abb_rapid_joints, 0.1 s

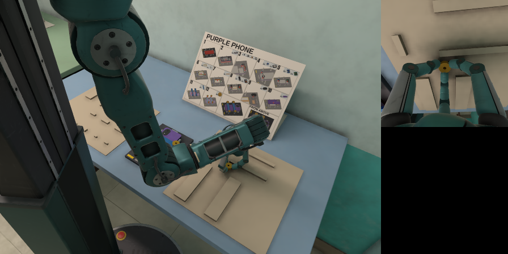R joints -24 6 101 41 -103 101, 354 198 16, 0 0 -100, 41 -91 0, 21, tips 0 -19 152, 17 10 152, -15 9 151. Torso joints 731. Base. Camera 212 -382 719, 0 73 -68, 100 5 6
MoveAbsJ [-23.8,5.9,100.8,41.2,-103.0,100.8], vmax, fine, tool0;
g_MoveTo 20.6;
Set_thumb [0.0,-19.0,151.9];
Set_index [16.7,9.7,151.7];
Set_middle [-15.2,8.8,151.5];
Set_torso [731.0];
Set_base [0.0,0.0,0.0];

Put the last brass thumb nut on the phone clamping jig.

MoveAbsJ [-23.8,5.9,101.6,41.3,-103.5,101.0], vmax, fine, tool0;
g_MoveTo 5.6;
Set_thumb [0.0,-14.2,149.9];
Set_index [10.3,5.7,148.7];
Set_middle [-9.1,5.7,148.4];
Set_base [-0.1,0.0,0.0];
